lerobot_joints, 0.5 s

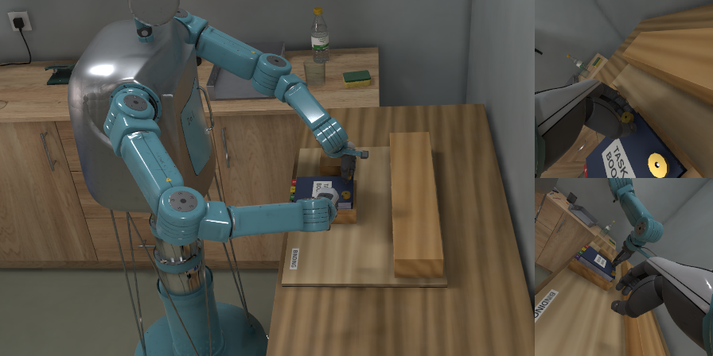R joints 64 60 -77 85 135 -52 -81, 474 -234 1001, 7 34 -94, 19 92 34, 21, tips 15 29 125, 24 64 126, 6 65 125. L joints 71 -11 -87 46 44 -108 138, 509 40 933, 0 0 -100, -15 -99 1, 20, tips 15 -29 125, 24 -64 126, 7 -65 126. Torso joints 400. Base. Camera 599 -1634 2138, -15 80 -58, 99 11 -10
{"right_j1.pos": 64.2, "right_j2.pos": 59.7, "right_j3.pos": -76.6, "right_j4.pos": 84.8, "right_j5.pos": 135.0, "right_j6.pos": -52.0, "right_j7.pos": -81.1, "right_grip.pos": 22, "right_thumb_x.pos": 14.9, "right_thumb_y.pos": 28.9, "right_thumb_z.pos": 124.5, "right_index_x.pos": 24.2, "right_index_y.pos": 64.4, "right_index_z.pos": 125.7, "right_middle_x.pos": 6.2, "right_middle_y.pos": 65.1, "right_middle_z.pos": 125.3, "left_j1.pos": 70.7, "left_j2.pos": -10.5, "left_j3.pos": -86.9, "left_j4.pos": 46.3, "left_j5.pos": 44.4, "left_j6.pos": -107.7, "left_j7.pos": 137.7, "left_grip.pos": 21, "left_thumb_x.pos": 15.1, "left_thumb_y.pos": -28.9, "left_thumb_z.pos": 124.6, "left_index_x.pos": 24.3, "left_index_y.pos": -63.9, "left_index_z.pos": 125.8, "left_middle_x.pos": 6.7, "left_middle_y.pos": -64.5, "left_middle_z.pos": 126.0, "t1.pos": 400.5, "forward.pos": 0.0, "left.pos": 0.0, "turn_left.pos": 0.0}

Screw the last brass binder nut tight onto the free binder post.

{"right_j1.pos": 64.1, "right_j2.pos": 59.6, "right_j3.pos": -76.6, "right_j4.pos": 84.7, "right_j5.pos": 135.0, "right_j6.pos": -52.0, "right_j7.pos": -81.3, "right_grip.pos": 22, "right_thumb_x.pos": 14.3, "right_thumb_y.pos": 28.6, "right_thumb_z.pos": 124.7, "right_index_x.pos": 24.2, "right_index_y.pos": 64.3, "right_index_z.pos": 125.7, "right_middle_x.pos": 6.2, "right_middle_y.pos": 65.1, "right_middle_z.pos": 125.3, "left_j1.pos": 74.8, "left_j2.pos": 6.1, "left_j3.pos": -98.4, "left_j4.pos": 79.3, "left_j5.pos": 39.9, "left_j6.pos": -93.4, "left_j7.pos": 118.0, "left_grip.pos": 1, "left_thumb_x.pos": 15.6, "left_thumb_y.pos": -41.5, "left_thumb_z.pos": 121.0, "left_index_x.pos": 22.6, "left_index_y.pos": -55.8, "left_index_z.pos": 123.3, "left_middle_x.pos": 5.6, "left_middle_y.pos": -56.3, "left_middle_z.pos": 123.0, "t1.pos": 401.5, "forward.pos": 0.0, "left.pos": 0.1, "turn_left.pos": 0.0}
